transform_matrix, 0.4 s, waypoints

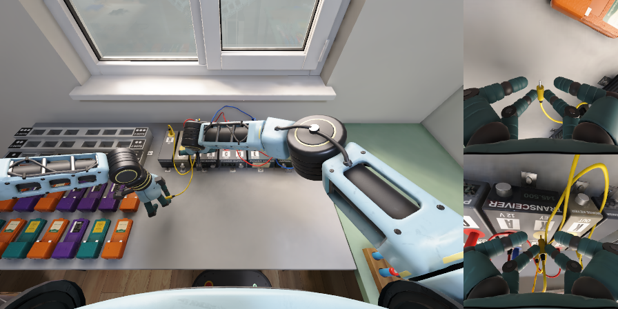R 571 134 86, 49 14 -86, -18 98 6, 33, tips 19 -24 109, 19 25 109, -19 14 132, -19 -9 131. L 372 239 57, 4 -10 -99, 93 35 0, 32, tips 19 24 109, 19 -24 109, -19 -12 133, -19 12 133. Base. Head 0 53. Camera 128 2 637, 60 0 -80, 0 -100 0
right matrix: -0.852 -0.175 0.494 0.571 -0.119 0.983 0.143 0.134 -0.510 0.063 -0.858 0.086; gripper: 0.033; thumb: 0.019 -0.024 0.109; index: 0.019 0.025 0.109; middle: -0.019 0.014 0.132; ring: -0.019 -0.009 0.131
left matrix: -0.353 0.935 0.040 0.372 0.929 0.355 -0.101 0.239 -0.109 0.001 -0.994 0.057; gripper: 0.032; thumb: 0.019 0.024 0.109; index: 0.019 -0.024 0.109; middle: -0.019 -0.012 0.133; ring: -0.019 0.012 0.133
base: 0.000 0.000 0.000
head: 0.001 0.925

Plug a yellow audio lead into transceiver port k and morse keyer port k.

right matrix: -0.852 -0.175 0.493 0.574 -0.115 0.982 0.149 0.134 -0.510 0.071 -0.857 0.084; gripper: 0.032; index: 0.019 0.024 0.109; middle: -0.020 0.001 0.127; ring: -0.019 0.004 0.126
left middle: -0.019 0.000 0.128; ring: -0.019 0.000 0.128
